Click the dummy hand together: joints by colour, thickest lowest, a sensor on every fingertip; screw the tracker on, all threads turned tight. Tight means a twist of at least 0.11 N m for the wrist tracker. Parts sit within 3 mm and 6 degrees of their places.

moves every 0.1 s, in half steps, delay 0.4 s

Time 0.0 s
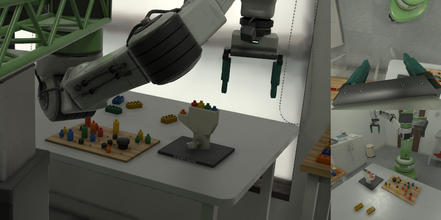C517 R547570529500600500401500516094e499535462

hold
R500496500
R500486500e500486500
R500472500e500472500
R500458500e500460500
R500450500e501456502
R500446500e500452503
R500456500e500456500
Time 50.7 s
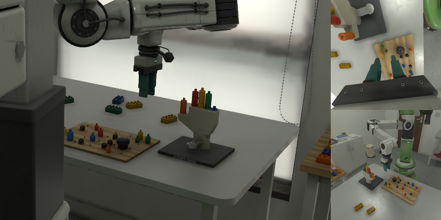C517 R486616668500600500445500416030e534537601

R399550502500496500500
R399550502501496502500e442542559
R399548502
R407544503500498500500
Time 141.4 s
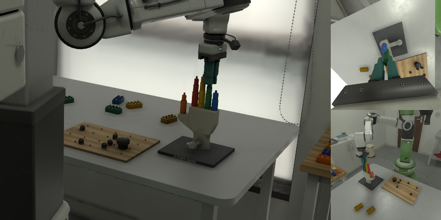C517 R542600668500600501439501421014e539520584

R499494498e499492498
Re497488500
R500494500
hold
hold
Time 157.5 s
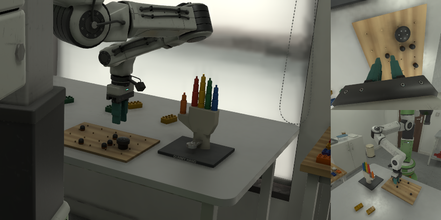C517 R468642678500600499451499413027e519547621

hold
hold
R503516500502500499500
R503532500
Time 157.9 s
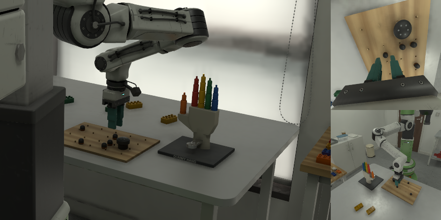C517 R466645679500600499451499413027e519549622

R503540500e494524502
R502538499e494520502
R500530500e496516501
R499522498e497512500
R500510500
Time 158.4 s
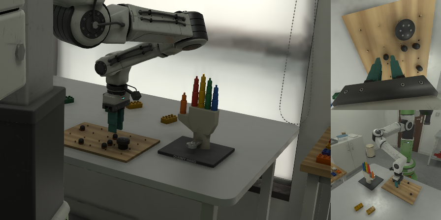C517 R467650679500600500451500413027e518552622

hold
hold
R500500500500500500473
hold
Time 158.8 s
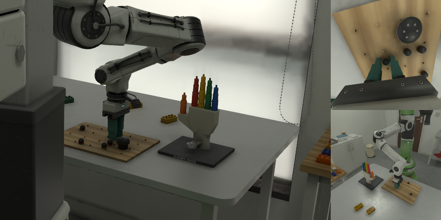C517 R467655679500600500451500413027e517555622

hold
hold
hold
hold
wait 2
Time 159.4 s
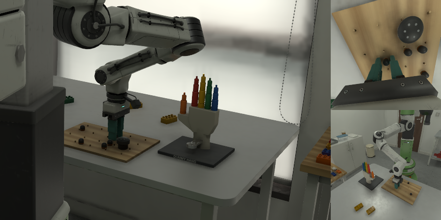C517 R467655679500600500451500413018e517555622

R503476500
R510454500500498500500
R533436499500496500500
R556428499500496500500e535442470
R577422500500494500500e538434461
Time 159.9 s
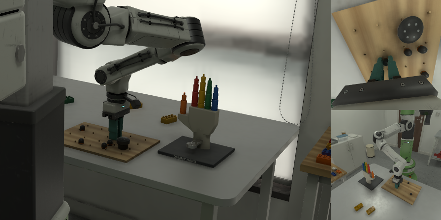C517 R467654679500600500451500413017e517554622

R584422499500494500500
R587424499500494500500
R587424499500494500500e527444457
R587424499500494500500
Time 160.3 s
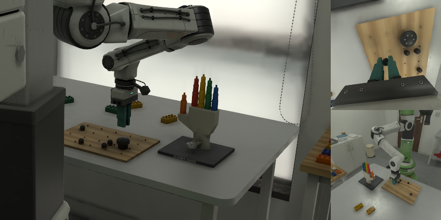C517 R478639679500600501454501411017e524543616

R587424499500494500500
R588424498499494498500
R587428499499494498500e512458464
R580440500500494500500e509466472
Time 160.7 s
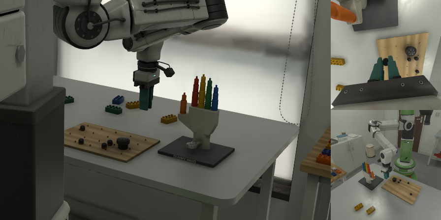C517 R496623679500600501458501409017e530531607

R572454501500494500500
R558476499
R543492499500498500500
R523502500
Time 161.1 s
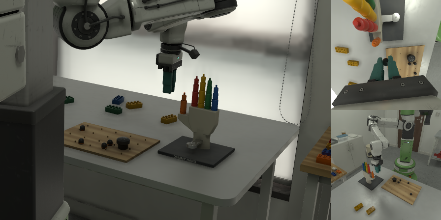C517 R514609679500600501462501408017e533523599

hold
hold
R500498500
hold
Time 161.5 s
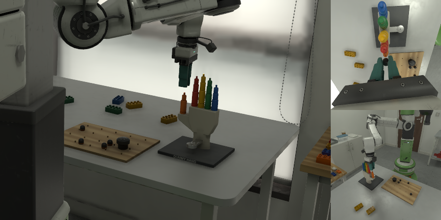C517 R523606679500600501464501407017e535523596

hold
R497516500
R497530500497500500500
R497528500
R499514498500504500500e498500504
R500506500502516499500
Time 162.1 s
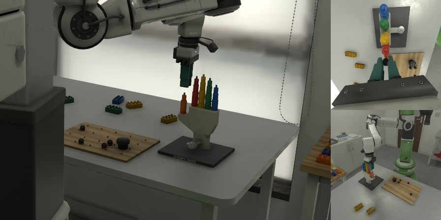C517 R523607679500600501464501407017e535524596

R500504500500530500500
R499506498500536500500
R499506498501536502500
R500504500500524500500
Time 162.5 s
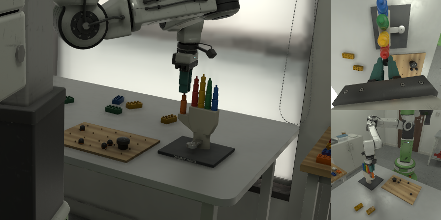C517 R523611679500600500459500409017e534525598

hold
hold
hold
R500502500
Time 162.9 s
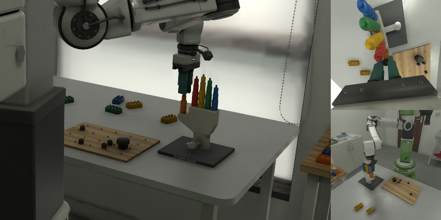C517 R523612679500600500440500420017e534526598

R500506500
R500510500
R499514498
R499522498
R499530498e500510503
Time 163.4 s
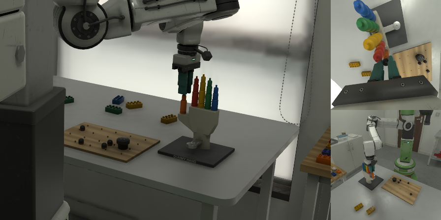C517 R523612679500600500439500421017e534526598

R499532498
hold
hold
hold
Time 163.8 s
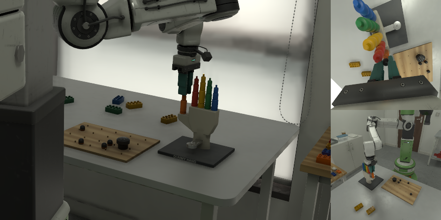C517 R523613679501600500439501421017e534526598

R500510497
R500498497
R500496497
hold
hold
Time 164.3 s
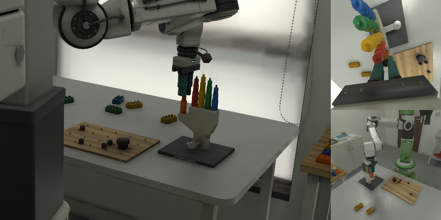C517 R523614679500600500439500421017e534526598

R499496498500500500510
hold
hold
hold
hold
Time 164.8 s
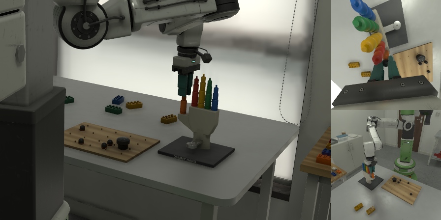C517 R523613679500600500439500421017e534526598

R500500500
R500490500
R500470500
R495446497
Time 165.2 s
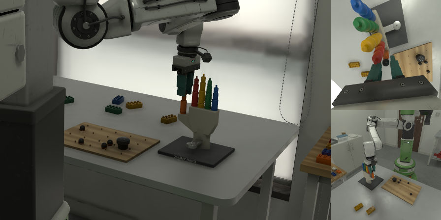C517 R523613678500600500439500421027e534526598

R483430495500498500500e494452489
R460436491500496500500
R428460484
R410496477498496501500
R407530477498494501500e493500516
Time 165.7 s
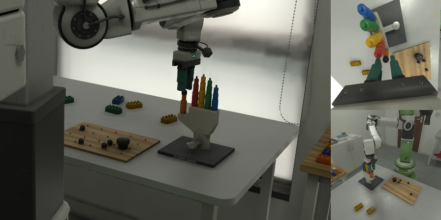C517 R522605678500600500439500421027e534520596

R414556479500494500500e493514523
R422570480500494500500e494530528
R428576481e494542531
R429578482500496500500e492546532
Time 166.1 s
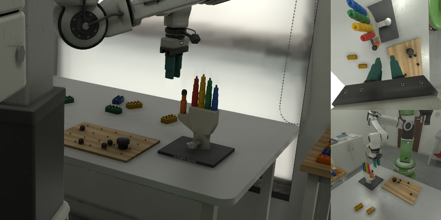C517 R507600675500600500442500419027e533516597

R429578482501494502500e489548534
R429580482501494502500
R432578483500496500500
R432576483500496500500
